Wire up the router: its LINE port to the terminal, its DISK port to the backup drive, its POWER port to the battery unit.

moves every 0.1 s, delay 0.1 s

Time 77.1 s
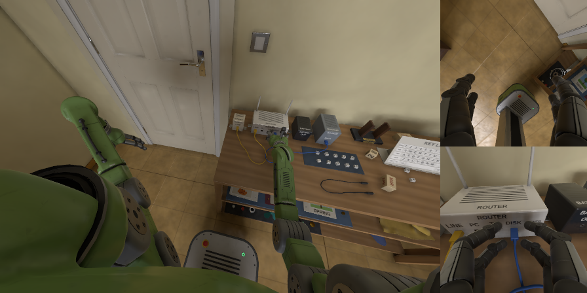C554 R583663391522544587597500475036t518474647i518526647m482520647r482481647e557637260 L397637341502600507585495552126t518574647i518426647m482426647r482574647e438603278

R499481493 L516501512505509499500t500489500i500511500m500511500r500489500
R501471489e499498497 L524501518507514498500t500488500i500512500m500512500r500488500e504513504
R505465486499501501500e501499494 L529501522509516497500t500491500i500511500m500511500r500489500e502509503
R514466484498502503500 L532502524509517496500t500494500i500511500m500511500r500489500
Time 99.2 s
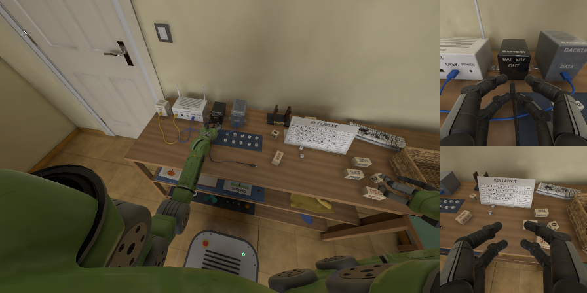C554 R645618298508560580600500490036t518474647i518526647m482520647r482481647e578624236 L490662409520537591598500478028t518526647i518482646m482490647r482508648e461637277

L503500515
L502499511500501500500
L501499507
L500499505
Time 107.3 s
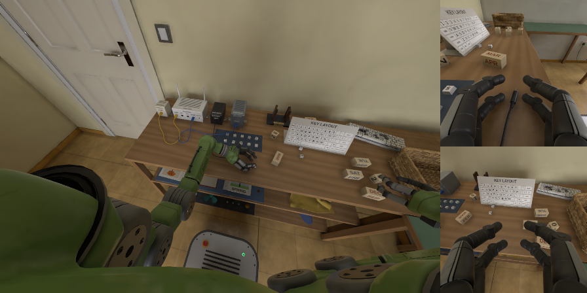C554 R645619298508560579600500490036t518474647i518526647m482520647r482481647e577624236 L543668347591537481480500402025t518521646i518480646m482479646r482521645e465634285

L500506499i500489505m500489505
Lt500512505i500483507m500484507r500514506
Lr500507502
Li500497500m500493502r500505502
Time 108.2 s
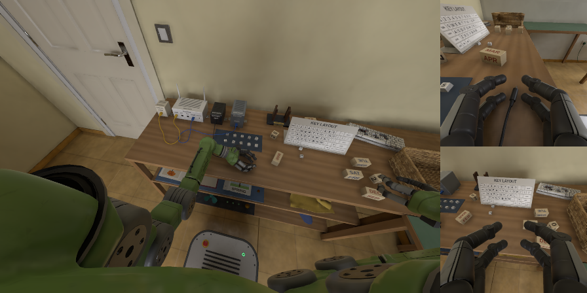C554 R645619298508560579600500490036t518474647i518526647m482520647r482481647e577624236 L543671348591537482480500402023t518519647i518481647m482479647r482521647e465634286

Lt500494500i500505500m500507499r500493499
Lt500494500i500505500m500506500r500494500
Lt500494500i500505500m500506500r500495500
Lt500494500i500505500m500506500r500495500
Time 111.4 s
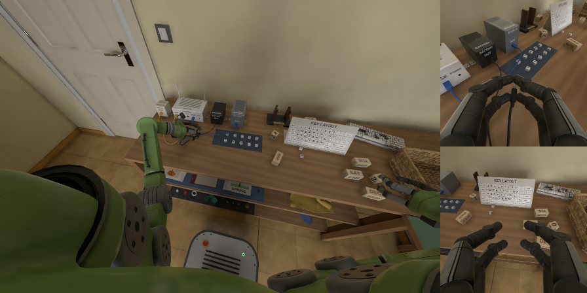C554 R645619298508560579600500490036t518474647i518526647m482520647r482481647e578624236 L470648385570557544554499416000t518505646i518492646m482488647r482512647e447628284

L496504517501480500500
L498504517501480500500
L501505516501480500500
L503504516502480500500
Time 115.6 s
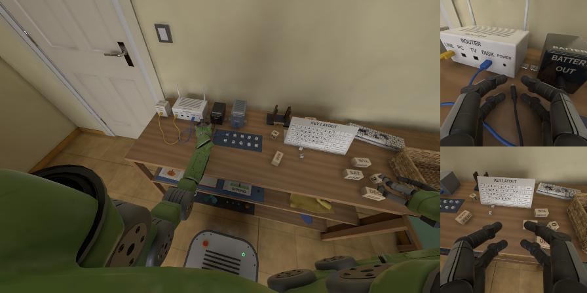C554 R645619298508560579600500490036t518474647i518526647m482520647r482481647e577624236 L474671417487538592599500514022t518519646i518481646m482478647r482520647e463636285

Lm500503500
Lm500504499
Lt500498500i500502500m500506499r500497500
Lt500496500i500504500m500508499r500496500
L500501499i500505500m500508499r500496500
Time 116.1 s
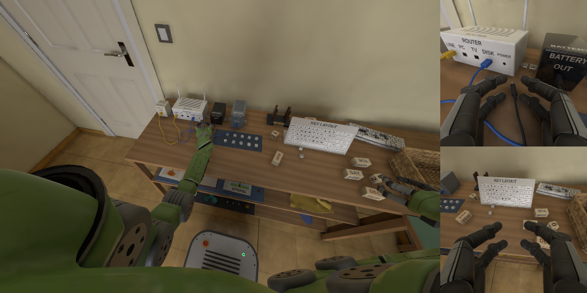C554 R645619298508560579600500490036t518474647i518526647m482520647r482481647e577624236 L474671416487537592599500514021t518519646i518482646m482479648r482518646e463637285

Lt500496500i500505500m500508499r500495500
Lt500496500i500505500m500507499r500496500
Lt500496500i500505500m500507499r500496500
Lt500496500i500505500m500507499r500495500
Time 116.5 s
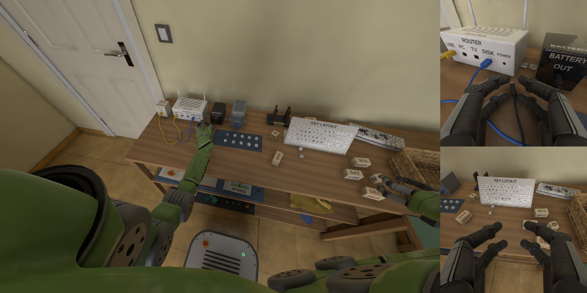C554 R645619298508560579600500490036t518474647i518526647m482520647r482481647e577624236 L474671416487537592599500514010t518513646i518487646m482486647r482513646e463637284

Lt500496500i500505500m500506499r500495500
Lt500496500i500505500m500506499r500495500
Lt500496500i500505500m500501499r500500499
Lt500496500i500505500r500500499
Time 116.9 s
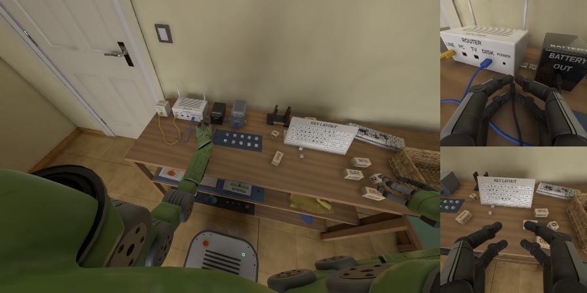C554 R645619298508560579600500490036t518474647i518526647m482520647r482481647e577624236 L474671416487537592599500514000t518508646i518493647m482489647r482510647e463637284

Lt500495500i500506499m500501499
Lt500495500i500506499
Lt500494499m500501500
Lt500496498i500507497m500504499r500497499
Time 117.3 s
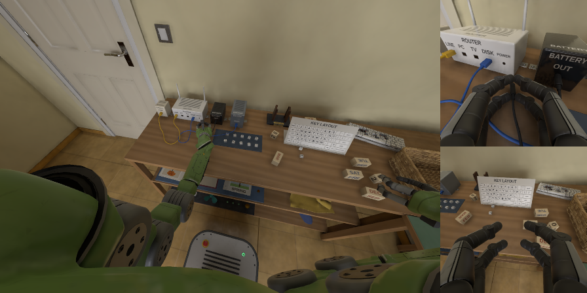C554 R645619298508560579600500490036t518474647i518526647m482520647r482481647e577624236 L474671416487537592599500514000t518506648i518494648m482489647r482510646e463637284

Lt500492495i500513493m500510496r500490496
Lt500487493i500520490m500517493r500484493
Lt500485492i500523488m500520490r500481491
Lt500485493m500519491
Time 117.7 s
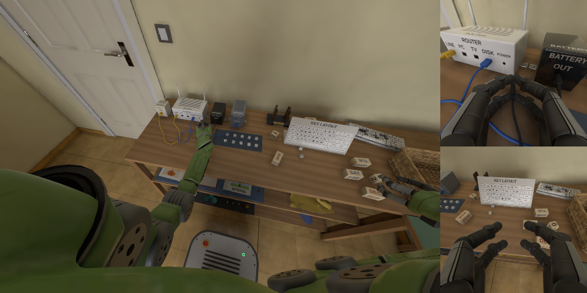C554 R645619298508560579600500490036t518474647i518526647m482520647r482481647e577624236 L474671416487537592599500514000t518506647i518495648m482490647r482508646e463637284

hold
Lr500483492
hold
L499499499i500522488
L498492499500501500500
L496484500500503501500
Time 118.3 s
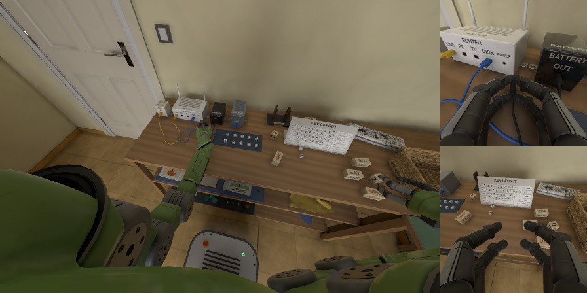C554 R645619298508560579600500490036t518474647i518526647m482520647r482481647e577624236 L474671416488538592599500514000t518505647i518495648m482491646r482508646e463637284

L491482503499508504500
L485486505499513506500
L481491505500516507500e487495500
L480494505501517507500e487497502
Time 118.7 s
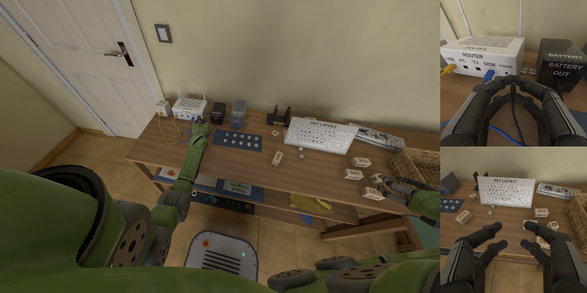C554 R645619298508560580600500490036t518474647i518526647m482520647r482481647e577624236 L470665417498538592600506500000t518505647i518495648m482491646r482508646e461635284

L483496505502515507500
L487497504502512505500
L492498502501508503500
hold
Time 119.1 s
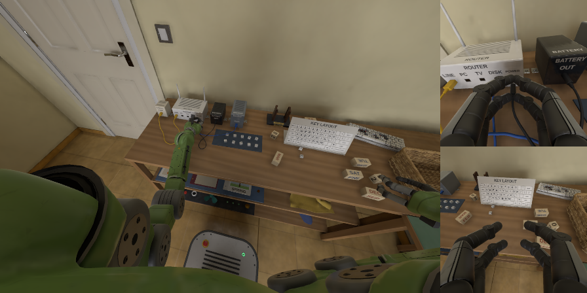C554 R645619298508560579600500490036t518474647i518526647m482520647r482481647e577624236 L464664419512537592597515481000t518505647i518495648m482491646r482508646e456634285

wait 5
L500500499
hold
hold
hold
Lt500504499i500497500m500511495r500489495
hold
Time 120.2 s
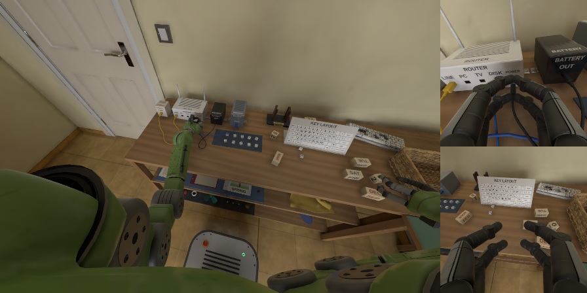C554 R645619298508560579600500490036t518474647i518526647m482520647r482481647e577624236 L464664420514537592597515479000t518505647i518495648m482491646r482508646e456635285

Lt500504499i500497500
Lt500504499i500497500m500512495
Lt500505499i500497500
Lt500506500i500497500m500508497r500492497
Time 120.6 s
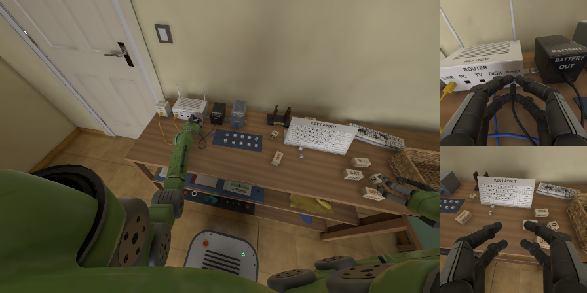C554 R645619298508560579600500490036t518474647i518526647m482520647r482481647e577624236 L464664420514537592597515479003t518511646i518492648m482491646r482508646e456635285

Lt500507501i500497500
hold
hold
hold
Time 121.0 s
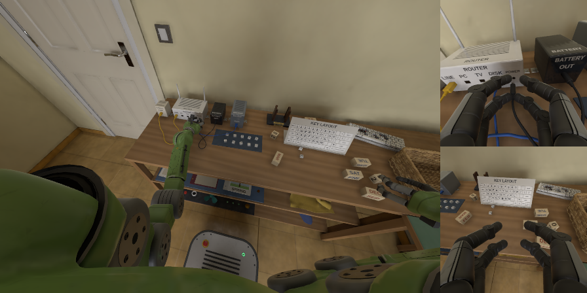C554 R645619298508560579600500490036t518474647i518526647m482520647r482481647e577624236 L464664420514537592597515479013t518518646i518489648m482490647r482508646e456635285

Lt500508501i500497500
hold
Lt500506500i500497500
Li500497500
Li500497500
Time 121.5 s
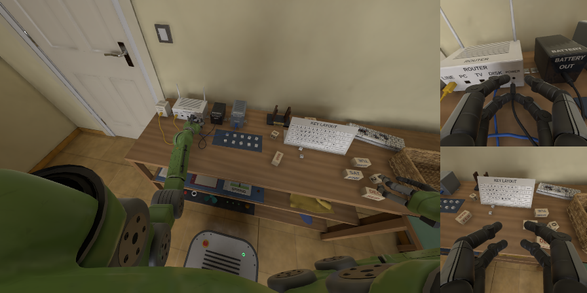C554 R645619298508560579600500490036t518474647i518526647m482520647r482481647e577624236 L464664420514537592597515479024t518526647i518486648m482490647r482508646e456635285

Li500497500
Li500497499
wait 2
L501499503500501500500
L502500507500502500500
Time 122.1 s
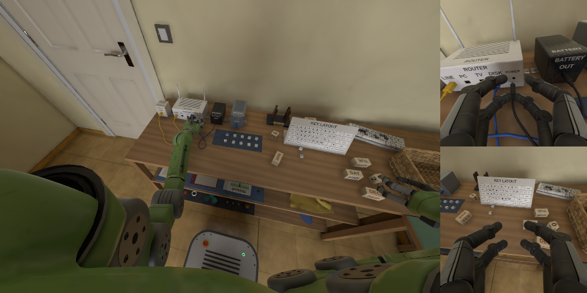C554 R645619298508560579600500490036t518474647i518526647m482520647r482481647e577624236 L464664420514537592597515479028t518526647i518482647m482490647r482508646e456635285

L502500508
L501500506
L501499505
L501499505
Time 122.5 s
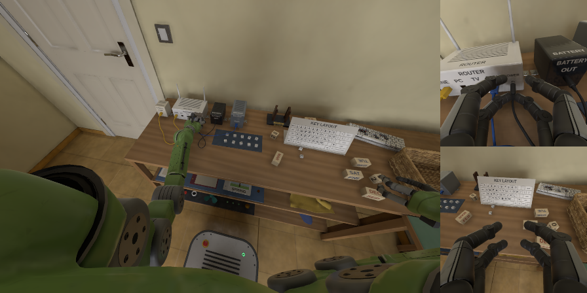C554 R645619298508560579600500490036t518474647i518526647m482520647r482481647e577624236 L465664423515537592596515478028t518526647i518481647m482490647r482508646e456634288

hold
hold
Li500496500
hold
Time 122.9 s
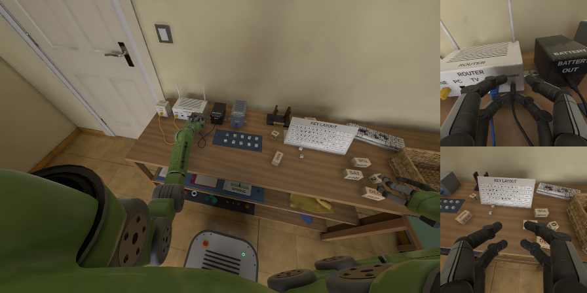C554 R645619298508560579600500490036t518474647i518526647m482520647r482481647e577624236 L465664424515538591596515478029t518526647i518481647m482491646r482508646e456633290

hold
L501497504i500496500
L502497506i500496500m500505498r500495498
L502497507
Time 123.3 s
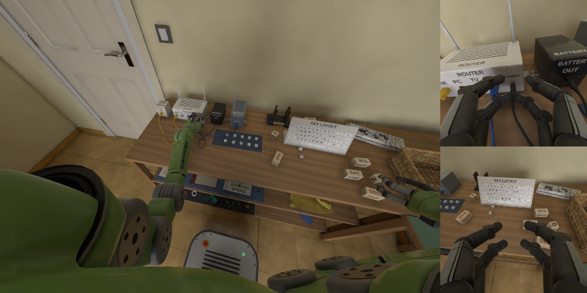C554 R645619298508560580600500490036t518474647i518526647m482520647r482481647e578624236 L465664424515538591596515478033t518526647i518477647m482491646r482508646e456633290

L502497508
L502497509m500504499
L502496510
L502498507
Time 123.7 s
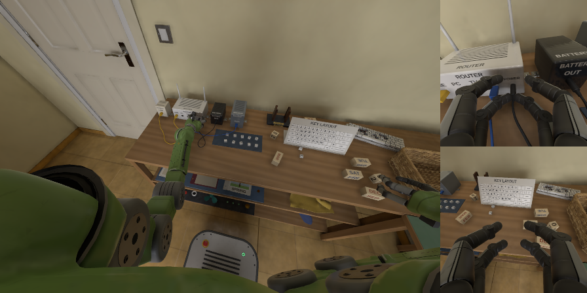C553 R645619299508560580600500490036t518474647i518526647m482520647r482481647e578624236 L466664426515538591596515478036t518526647i518474647m482491645r482509646e456632292

hold
hold
L501499503
L500499501
L499500498m500503500
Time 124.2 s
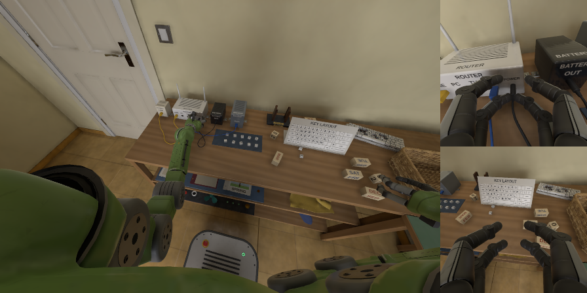C554 R645619299508560580600500490036t518474647i518526647m482520647r482481647e578624236 L466664426515538591596515478036t518526647i518474647m482490646r482509646e456632293

L499500497m500503499r500496499
L499500497
hold
hold
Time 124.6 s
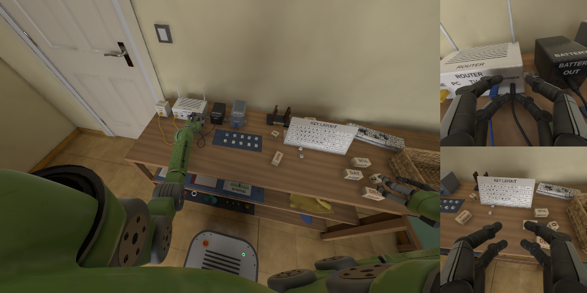C554 R645620298508560579600500490036t518474647i518526647m482520647r482481647e577624236 L465664425515537592596515478036t518526647i518474647m482489646r482509646e456633290

Lm500497500r500503500
hold
Lr500503500
Lm500497499r500503499
Lm500496500r500503500
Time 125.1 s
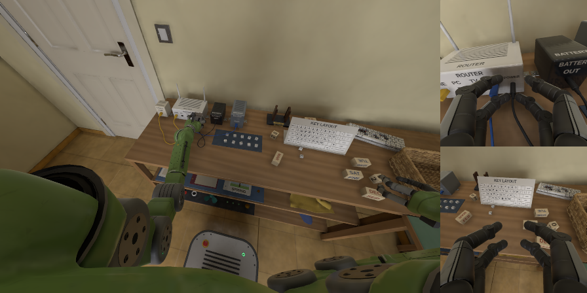C554 R645619298508560579600500490036t518474647i518526647m482520647r482481647e577624236 L465664424515537592596515478036t518526647i518474647m482487646r482511646e456633290

Lm500495500r500504500
Lm500495501r500505501
Lr500505501
Lr500504501
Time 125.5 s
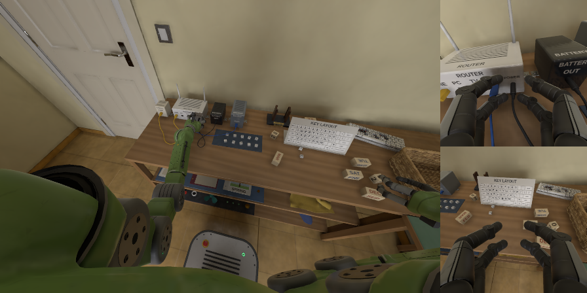C554 R645619298508560579600500490036t518474647i518526647m482520647r482481647e577624236 L465664424515537592596515478036t518526647i518474647m482482646r482515646e456633290

hold
hold
L499487495t500503500i500497500m500490500r500510500
L498472490t500509500i500491500m500485500r500516500
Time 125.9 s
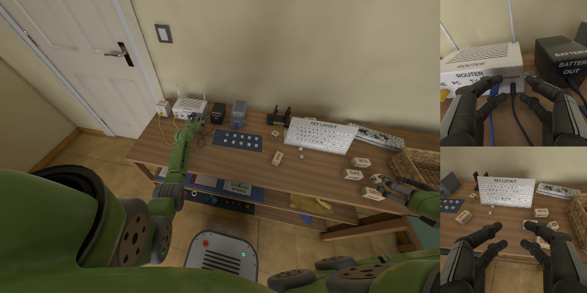C554 R645619298508560579600500490036t518474647i518526647m482520647r482481647e577624236 L465664424515537592596515478036t518526647i518474647m482481647r482519647e456633290

L496459484497500499500t500514500i500486500m500481500r500520500
L494453480494499498500t500512500i500488500m500485500r500515500
L492450477489499496500i500492500
L492454476485499494500
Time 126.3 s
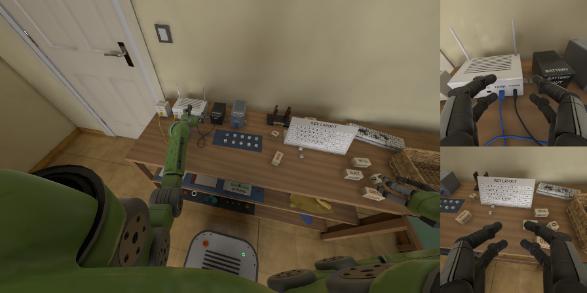C554 R645619298508560580600500490036t518474647i518526647m482520647r482481647e577624236 L464647417515542589597512478062t518539647i518462647m482462647r482538647e455631285

L493461478485499494500
L494470483488500495500
L496483490492500497500
hold
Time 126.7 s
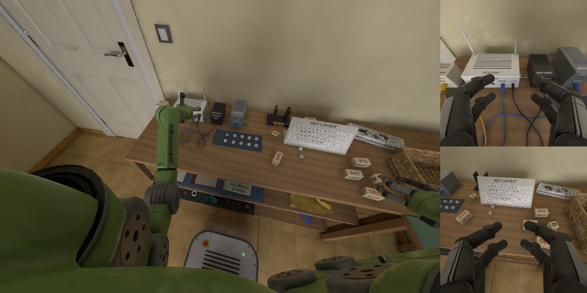C554 R645619298508560579600500490036t518474647i518526647m482520647r482481647e577624236 L461632409519557580597500477065t518541647i518459647m482459647r482540647e454623286

hold
hold
L499499499
hold
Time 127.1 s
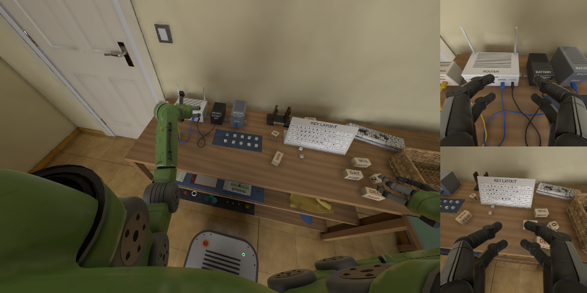C554 R645619298508560579600500490036t518474647i518526647m482520647r482481647e577624236 L461632409519558580597500477065t518541647i518459647m482459647r482540647e454622286

hold
hold
hold
hold
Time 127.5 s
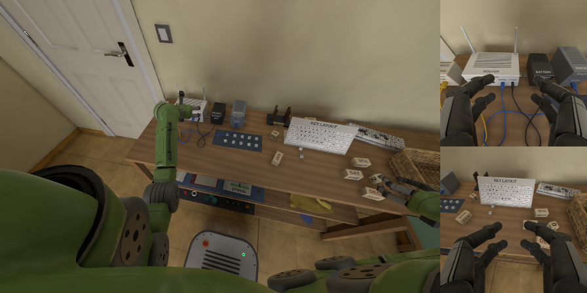C554 R645619298508560579600500490036t518474647i518526647m482520647r482481647e577624236 L461632409519558580597500477065t518541647i518459647m482459647r482540647e454622286

hold
hold
hold
hold
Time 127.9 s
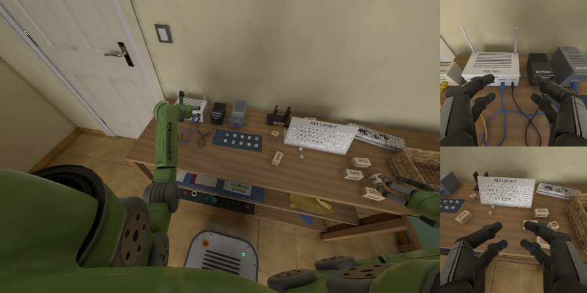C554 R645619298508560579600500490036t518474647i518526647m482520647r482481647e577624236 L461632409519558580597500477065t518541647i518459647m482459647r482540647e454622286

done
